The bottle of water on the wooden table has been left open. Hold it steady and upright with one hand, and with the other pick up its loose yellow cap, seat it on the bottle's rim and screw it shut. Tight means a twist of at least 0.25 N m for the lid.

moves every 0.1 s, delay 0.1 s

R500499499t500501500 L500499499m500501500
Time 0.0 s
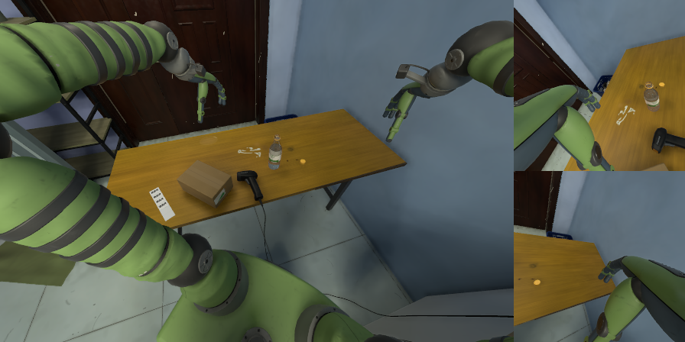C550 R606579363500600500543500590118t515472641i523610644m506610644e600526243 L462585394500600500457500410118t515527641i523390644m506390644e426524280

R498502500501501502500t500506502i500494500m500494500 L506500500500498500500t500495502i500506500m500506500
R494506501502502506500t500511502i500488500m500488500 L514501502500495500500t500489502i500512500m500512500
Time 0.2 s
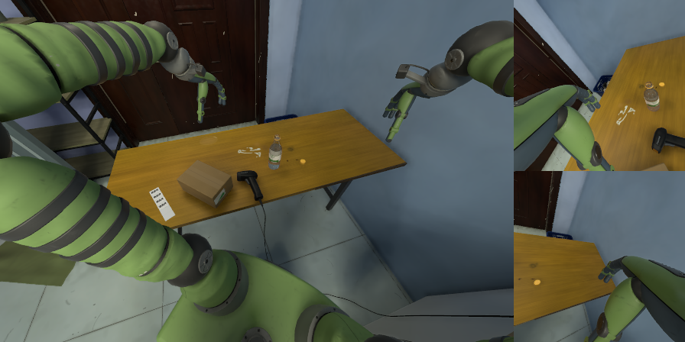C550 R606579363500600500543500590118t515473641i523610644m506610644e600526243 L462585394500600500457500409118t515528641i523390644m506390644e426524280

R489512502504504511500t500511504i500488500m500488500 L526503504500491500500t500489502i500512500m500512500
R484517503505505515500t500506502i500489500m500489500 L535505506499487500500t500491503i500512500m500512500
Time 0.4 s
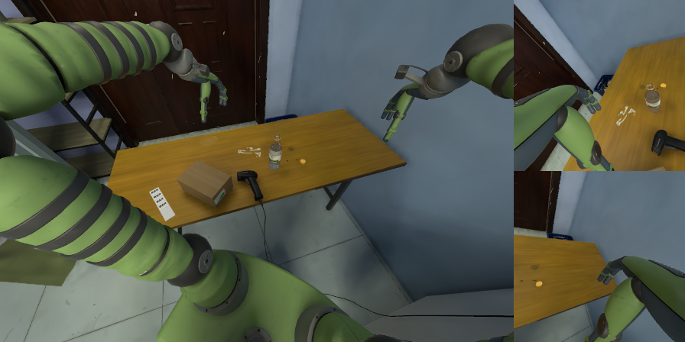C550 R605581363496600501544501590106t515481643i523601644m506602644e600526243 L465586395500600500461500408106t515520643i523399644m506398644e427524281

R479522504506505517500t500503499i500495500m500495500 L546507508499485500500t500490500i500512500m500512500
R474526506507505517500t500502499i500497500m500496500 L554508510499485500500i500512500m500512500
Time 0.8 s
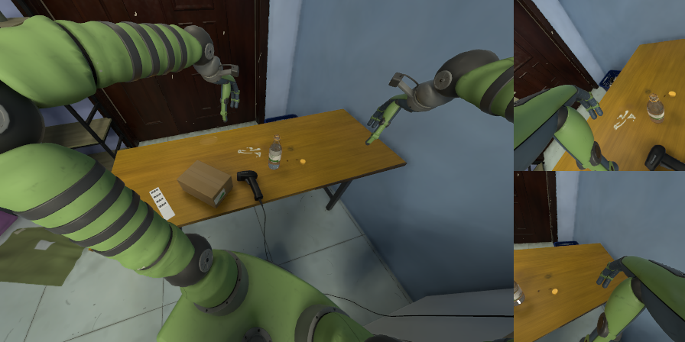C550 R596589366477597509549503587094t515485644i523594644m506594644e601526242 L480588398500600498477498403080t515508644i523413644m506413644e430524288

R467534508510504517500t500503499 L566515512500485500500t500493499i500512500m500512500
R467534508510505516500t500505502i500498500m500499500 L566516512500484500500t500491499i500505500m500505500
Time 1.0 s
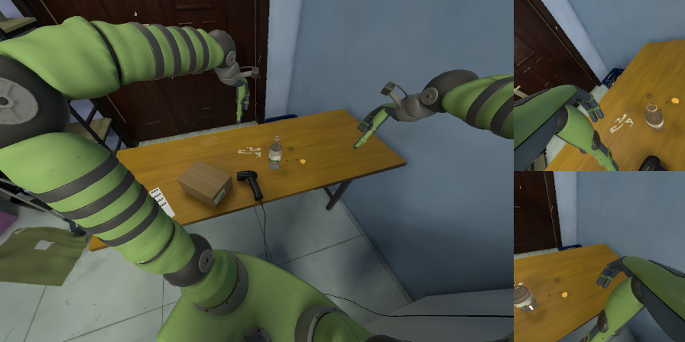C550 R590594368468594515550504586095t515484645i523594644m506593644e601526242 L491591400499600498485498401072t515508645i523421644m506421644e432524295

R466534508511505516500t500509502i500494500m500497500 L566518512500484500500t500493501i500505500m500505500
R466534508511505516500t500502498i501500500m500501500 L565519512500484500500t500491501
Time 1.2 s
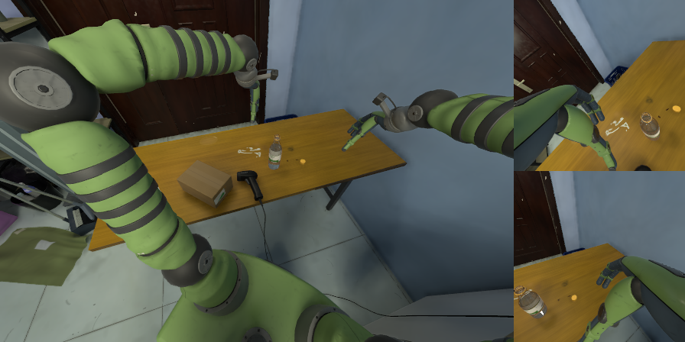C551 R585599365460589521553503585090t515488646i523593644m506593644e602525238 L504593398499600497495497400062t515503644i523425644m506425644e437525300

R470531507511504514500i500502500m500501500 L557519510500487500500t500496501i500501500m500501500
R476524505509503511500 L545516508500489500500t500495501i500504499m500502499
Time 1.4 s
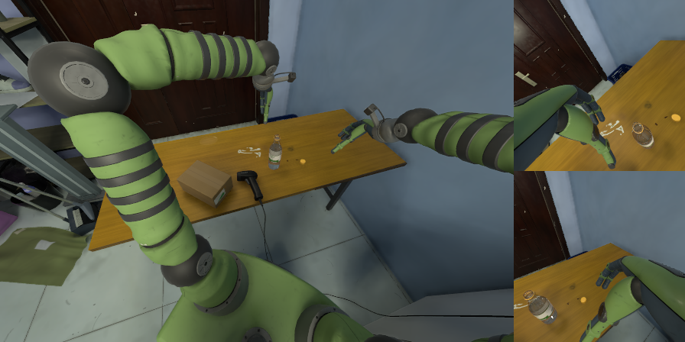C551 R579605367452583528555503583088t515489645i523591644m506593644e601526239 L515596400500600497504497400055t515498645i523428644m506427644e442527310

R481518504507503508500 L533513506500492499500t500498500i500501500m500501500
R484516503506503506500 L527511505500493499500t500496500
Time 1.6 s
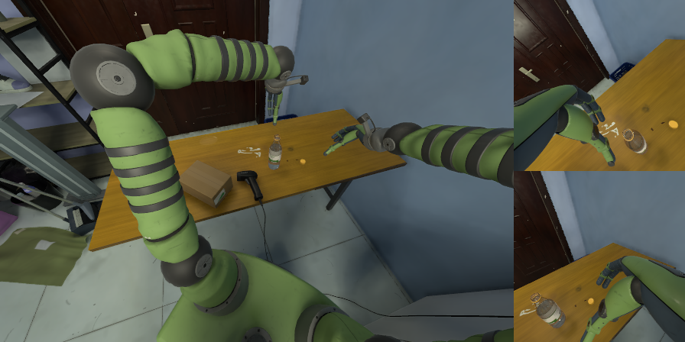C551 R574609369448578534556502583090t515488643i523593644m506593644e600525241 L522599402500600497510497401053t515496646i523429643m506428643e448529317

R484516503505502506500 L526512504500493500500t500496500
R482518503506503507500 L530514505500493500500t500497501i500501500m500501500
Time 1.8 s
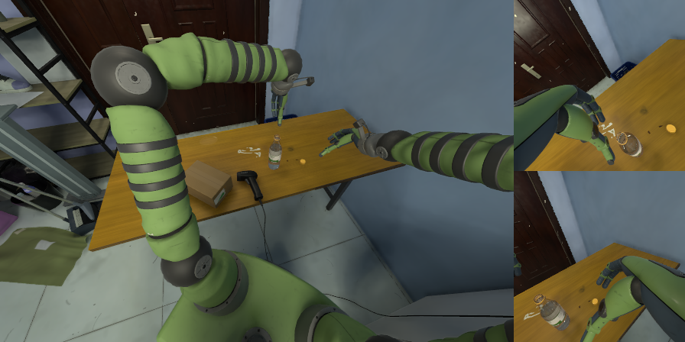C551 R571612370446575537558501582090t515488643i523593644m506593644e596525244 L527601403501600496514496401050t515494646i523429644m506428644e451531321

R481519504507503508500 L533517506500492500500t500491501i499506498m500503499
R480520505509504508500 L535519506500491500500t499499500i500499500m500499500
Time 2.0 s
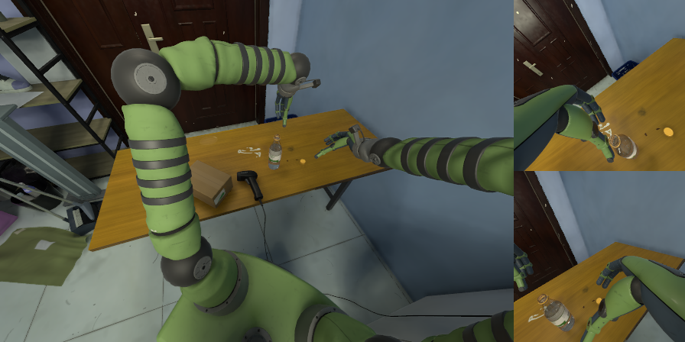C551 R568615371443572540559501581090t515488643i523593644m506593644e592524246 L533604404500600496518496402047t515491646i523429644m506429644e456533325

R477524507510505509500 L540525507500489500500m500499500
R473530508512507511500 L546531508499487500500
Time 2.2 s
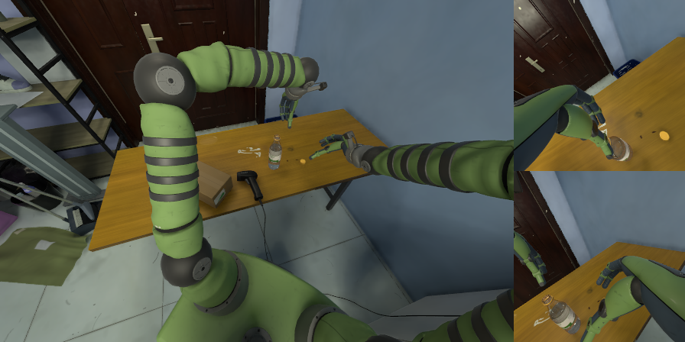C551 R564618372440566545560500580090t515488643i523593644m506593644e585524250 L538607405500600496524496403043t515488647i523431643m506429643e462535329

R469534510514508512500 L550539509499486499500t500501500
R467537510515509512500 L549545509500485500500
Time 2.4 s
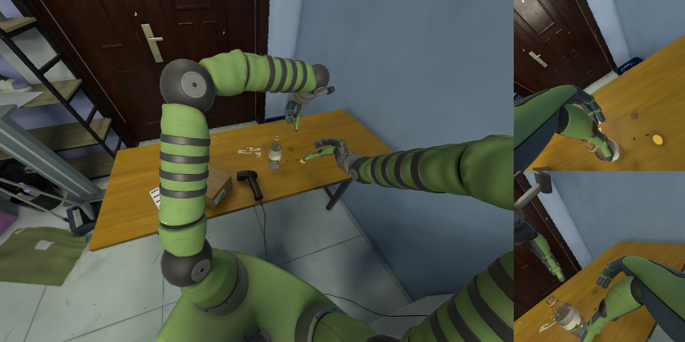C551 R559623374438559552564499577090t515488643i523593644m506593644e579525256 L547613407501600495532495405047t515490646i523428644m506428643e470539334

R467537511515510512500e451529558 L545550508500485500500e554539525
R467538511515510513500e450536559 L541554507500485500500
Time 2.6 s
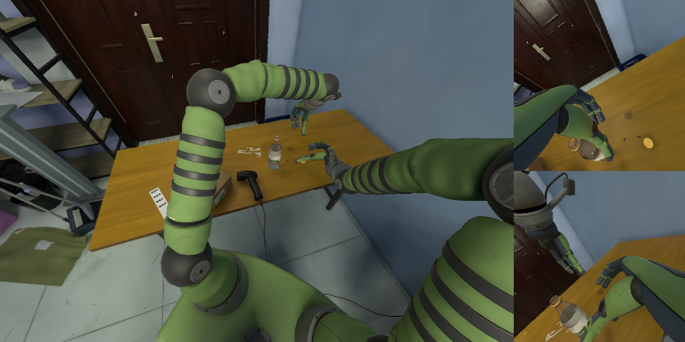C551 R554629376437549560568497573090t515488643i523593644m506593644e571528265 L555621408502600495540495408047t515490646i523428644m506428643e479545338

R469537511515511513500 L534555506500485499500
R470535510515511513500 L527554504500485499500
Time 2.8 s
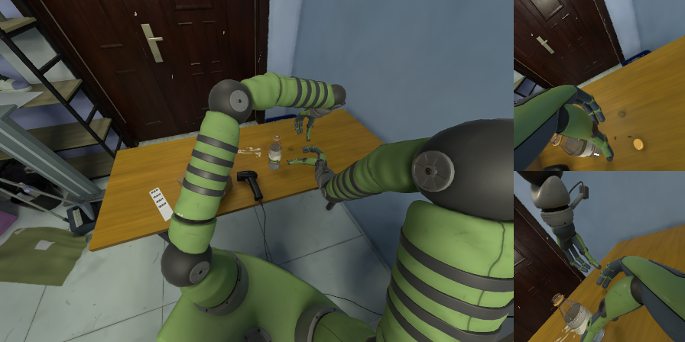C551 R548635379438539568572496569090t515488643i523593644m506593644e562533275 L562631410502600495548494413047t515490646i523428644m506428643e488552342

R474532509515513513500 L519549502500485499500
R477529509515513513500 L513545502500485499500
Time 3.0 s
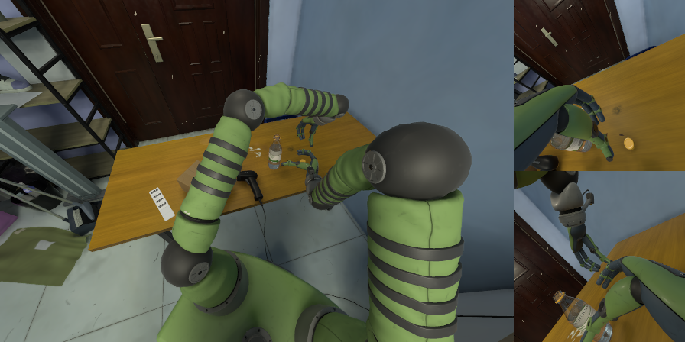C551 R543641381440528575577496563090t515488643i523593644m506593644e554540284 L567640410503600495556494417047t515490646i523428644m506428643e496558344

R481526509514513512500 L508540501500486499500
R484522508513512511500 L505535500500487500500
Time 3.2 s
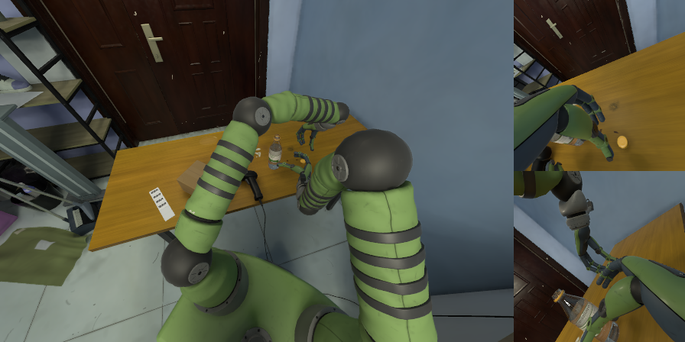C551 R540645384445517582582497557090t515488643i523593644m506593644e548549292 L569648411504600495563493423047t515490646i523428644m506428643e501564346

R488518507510510509500 L503528499500490500500
R491514505508508507500 L501521499500492500500
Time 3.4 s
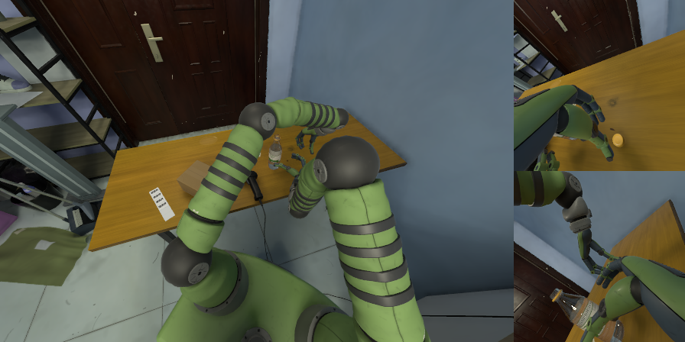C551 R537649385450507586586498550090t515488643i523593644m506593644e544556297 L570654411505600495569493428047t515490646i523428644m506428643e504568347

R495509504 L500513499499495499500
R498504501502503502500e493510504 L500506499
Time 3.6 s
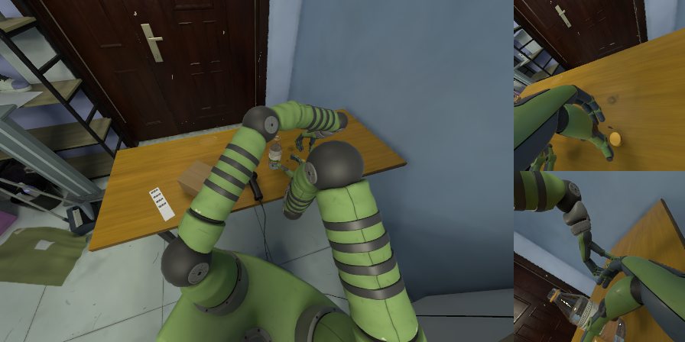C551 R536651386454502589589500546090t515488643i523593644m506593644e541562301 L570658411505600495572493431047t515490646i523428644m506428643e507571347

R499500500
hold
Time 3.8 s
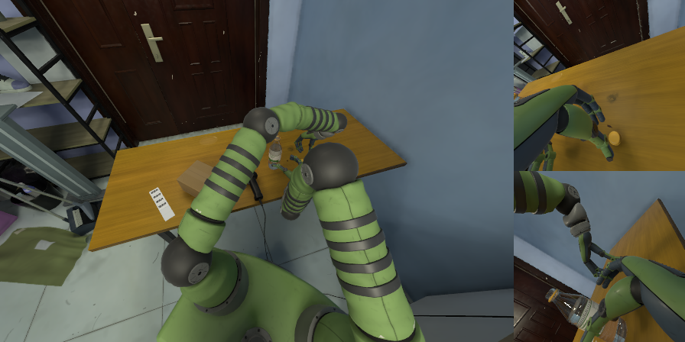C551 R536652387455500589589500545090t515488643i523593644m506593644e540564302 L570659411506600494573492432047t515490646i523428644m506428643e507572348

hold
L500499499
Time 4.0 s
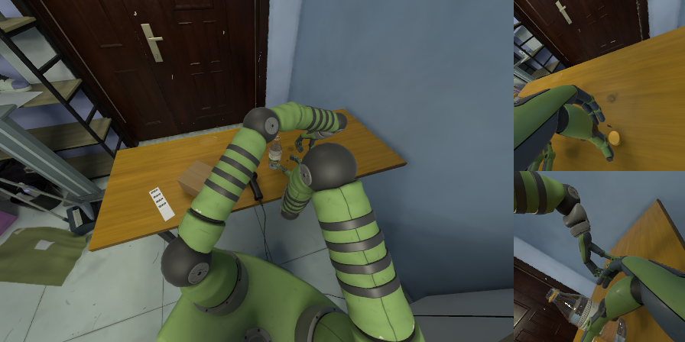C551 R536651387455500589589500545090t515488643i523593644m506593644e539564301 L570659411506600494573492432047t515490646i523428644m506428643e507572348

hold
hold
R500498498 L500498498
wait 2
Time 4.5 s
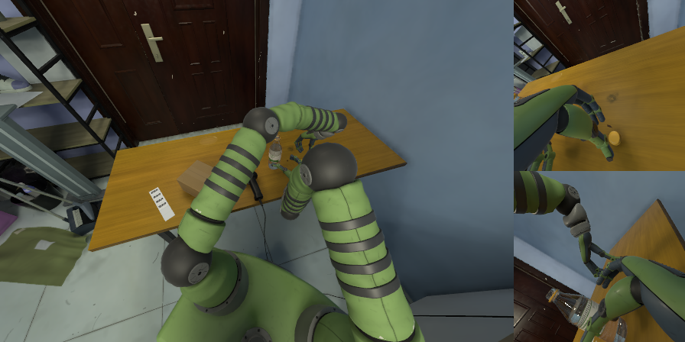C551 R536651387455500589589500545090t515488643i523593644m506593644e539564301 L570659411506600494573492432047t515490646i523428644m506428643e507572348

hold
R494500511 L499510500
R488500523 L499521500e501512507
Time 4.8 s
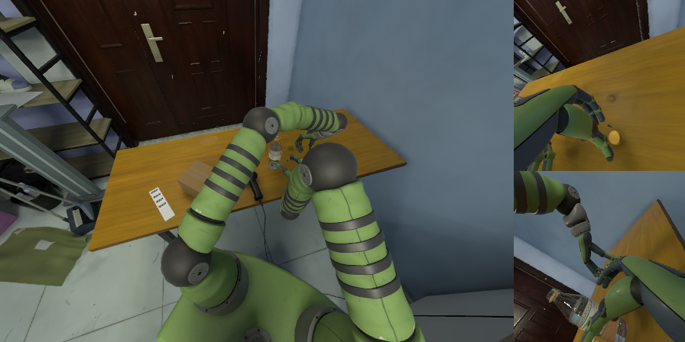C551 R536651387455500589589500545090t515488643i523593644m506593644e539564301 L570659411506600494573492432047t515490646i523428644m506428643e507572348

R484501532 L498530501
R483500534 L499531500
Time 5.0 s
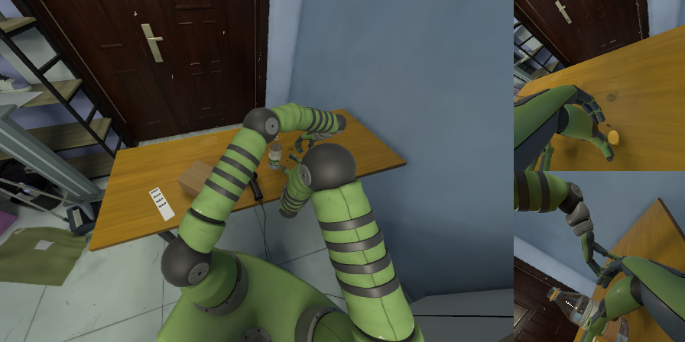C551 R534651390455500589589500545090t515488643i523593644m506593644e539565302 L570662411506600494573492432047t515490646i523428644m506428643e507573349

R484500532 L499529500
R485499528 L499526499
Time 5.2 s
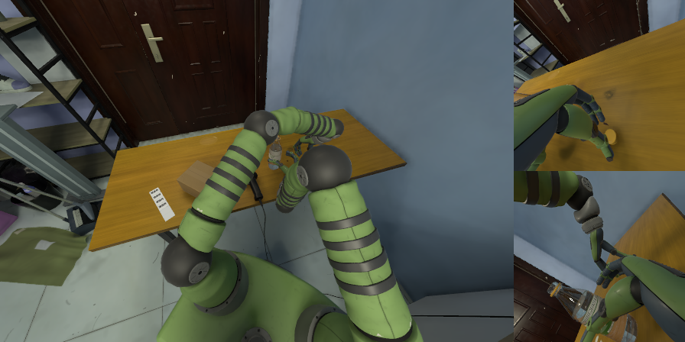C551 R531652396455500589589500545090t515488643i523593644m506593644e538567303 L570668411506600494573492432047t515490646i523428644m506428643e507576350

R488499522 L500521499
R491498516 L500515499
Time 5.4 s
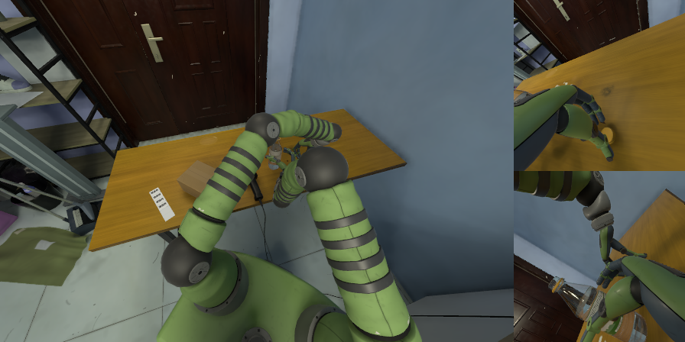C551 R529652402455500589589500545090t515488643i523593644m506593644e538569304 L570672411506600494573492432047t515490646i523428644m506428643e508578350

R495499509 L500508499
hold
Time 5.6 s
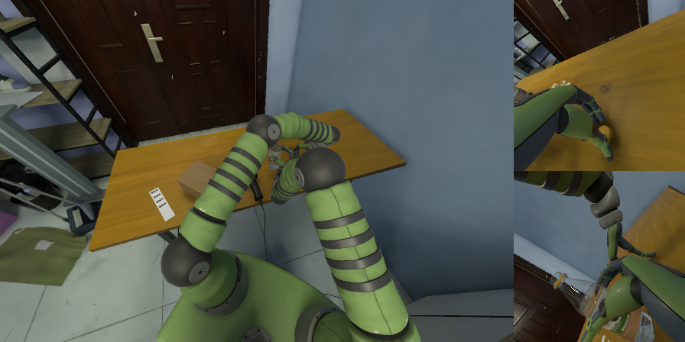C551 R527652405455500589589500545090t515488643i523593644m506593644e537570304 L570676411506600494573492432047t515490646i523428644m506428643e509580351

R499499500
Rt500503500i500497500m500497500 Lt500498500i500502500m500502500
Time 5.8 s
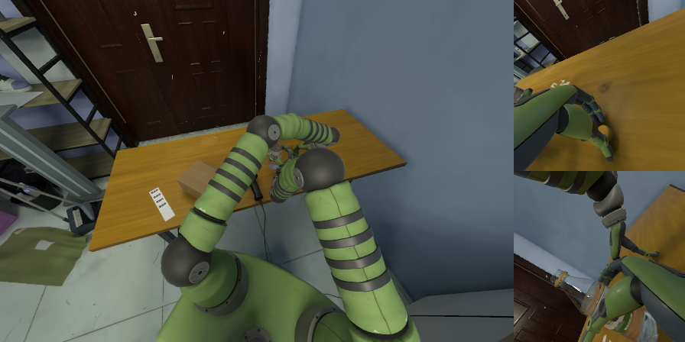C551 R526652406455500589589500545090t515488643i523593644m506593644e537570305 L570676411506600494573492432047t515490646i523428644m506428643e509580351

Rt500505501i500495500m500495500 Lt500492500i500508500m500508500
Rt500505501i500495500m500495500 Lt500488500i500511500m500511500
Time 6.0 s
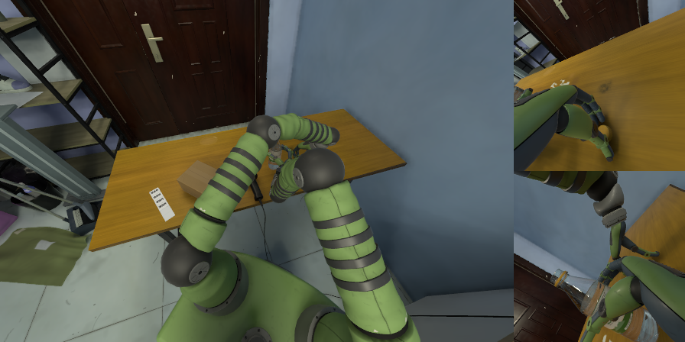C551 R526652406455500589589500545089t515489643i523593644m506593644e537570305 L570676412506600495573492432046t515490646i523428644m506429643e509580351

Rt500505501i500495500m500495500 L500500498500500500500t500488500i500511500m500511500
Rt500505501i500495500m500495500 Lt500495501i500502500m500501500
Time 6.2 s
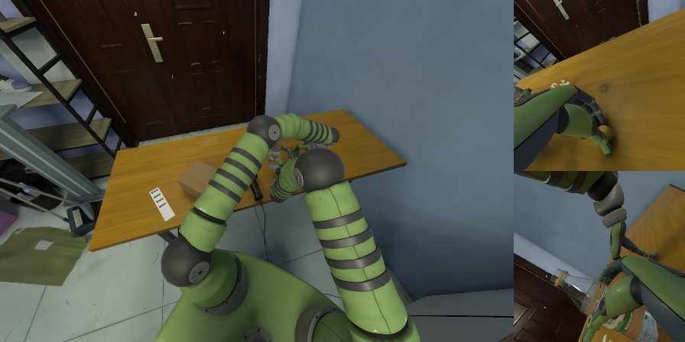C551 R526652406455500589589500545082t515492643i523589644m506589644e537570305 L570677411506600495573492432033t515483647i523435644m506435644e509580351

Rt500499500i500495500m500495500 Lt500490501i499506498m500502499
Ri500495500m500495500 Lt501482501i498510496m500504497
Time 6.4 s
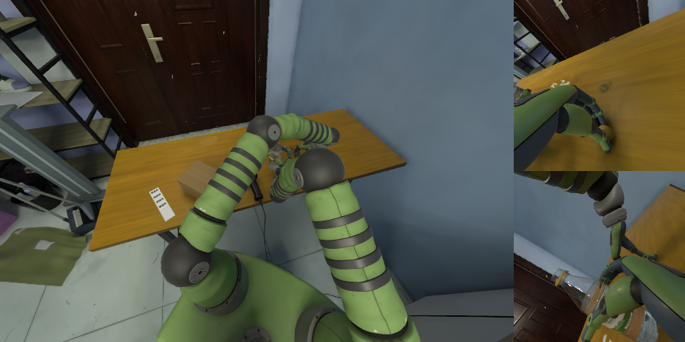C551 R526652406455500589589500545077t515495644i523586644m506586644e537570305 L570676411506600495573492432029t515481647i523437644m506438644e509580351

Ri500495500m500495500 Lt501481500i498511496m500506497
Ri500495500m500495500 L500500499t502481500i498512496m500507498
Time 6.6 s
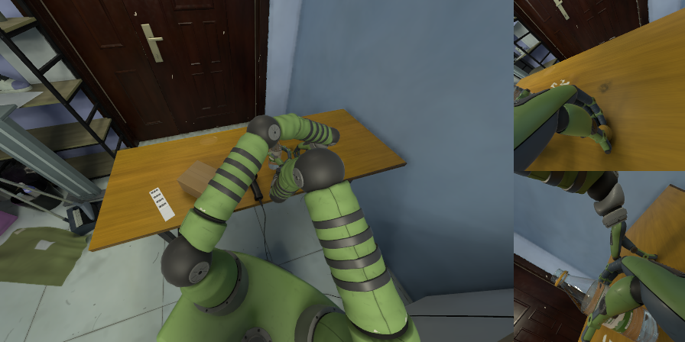C551 R526652406455500589589500545076t515493644i523583644m506584644e537570305 L570677411506600495573492432027t514479647i523437644m506437644e509580351

Rt500505502i500498500m500499500 Lm500507498
Rt500513503i500495499m500498499
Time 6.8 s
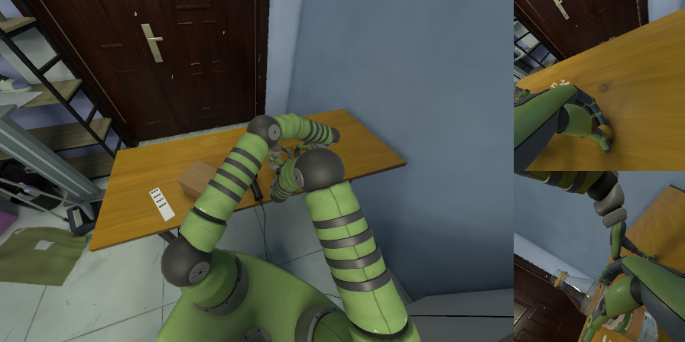C551 R526652406455500589589500545075t515492643i523581644m506581644e537570305 L570677411506600495573492432027t514479647i523437644m506437643e509580351

Rt500520504i499491498m500496498
Ri499489498m500494498
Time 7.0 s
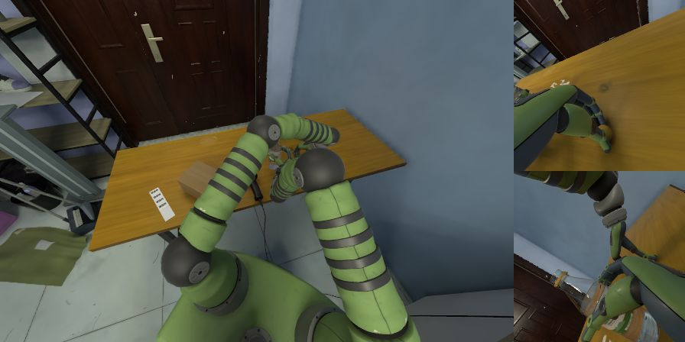C551 R526652406455500589589500545072t515495645i523581644m506582644e537570305 L570676411506600494573492432027t514479647i523437644m506437644e509580351

Rt501517503i499486498m500491498
Ri499485497
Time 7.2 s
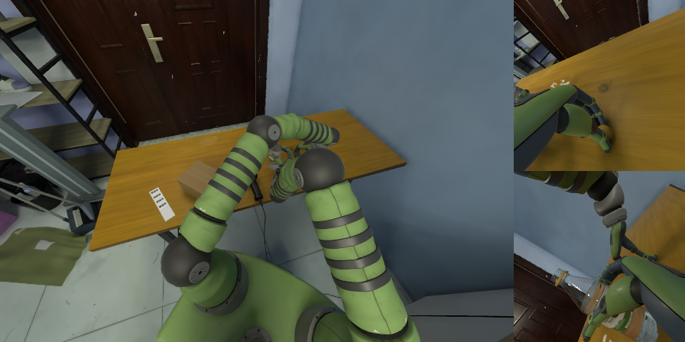C551 R526652406455500589589500545067t515499646i523581644m506582644e537570305 L570676411506600494573492432027t514479647i523437644m506437644e509580351

Rt501514502
Ri499487498
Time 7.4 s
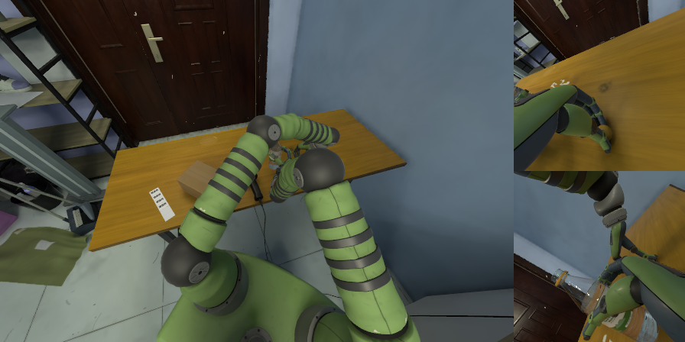C551 R526652406455500589589500545065t515500646i523580644m506580643e537570305 L570677411506600494573492432027t514479647i523437644m506437644e509580351

hold
L500499499500499500500
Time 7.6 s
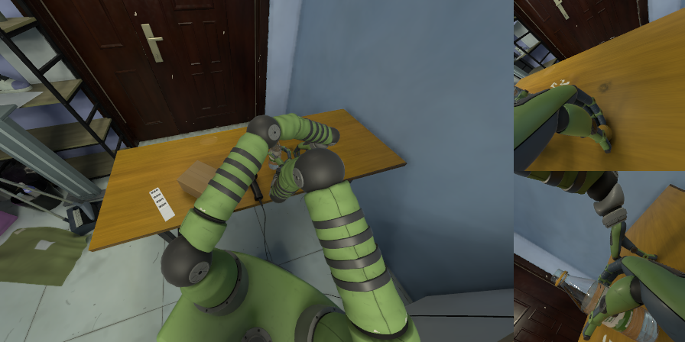C551 R526652406455500589589500545064t515500646i523579643m506580643e537570305 L570677411506600494573492432027t514479647i523437644m506437644e509580351

L500490499500494500500
L499480498500488500500
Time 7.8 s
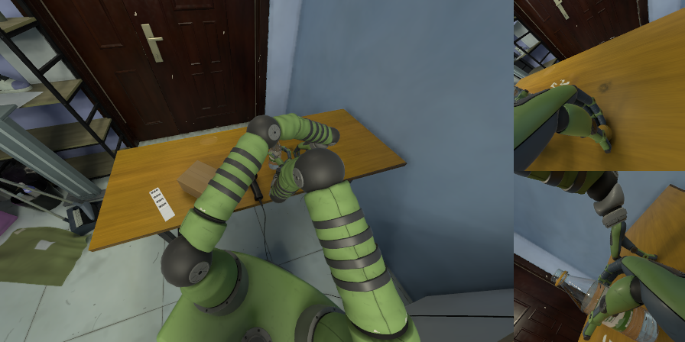C551 R526652406455500589589500545064t515500646i523579644m506580643e537570305 L570676411506600494573492432027t514479647i523437644m506437644e509580351

L496464498501483500500
L492453498501481501500e499490495
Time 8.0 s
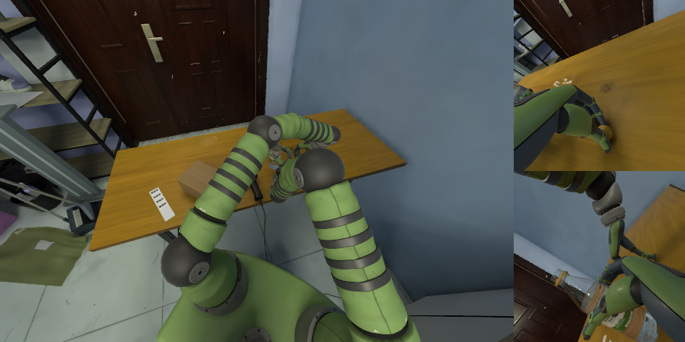C551 R526652406455500589589500545064t515500646i523579644m506580643e537570305 L570674411506600495577492436026t514479647i523437643m506437644e510580350

L487444498500481501500
L482440497500481500500
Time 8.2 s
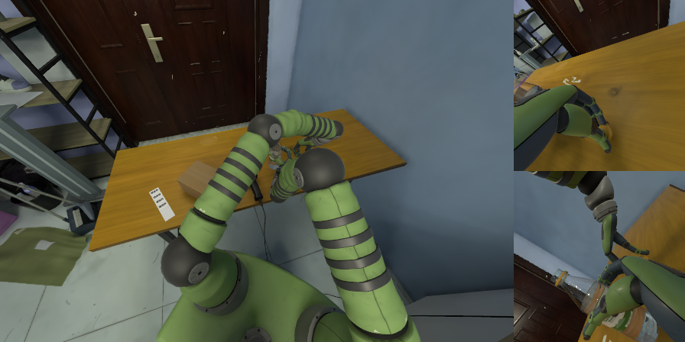C551 R526652406455500589589500545064t515500646i523579644m506580643e537570305 L569667411507600496583492445026t514479647i523437643m506437644e509578349

L478438496500481500500
L474438495500481500500
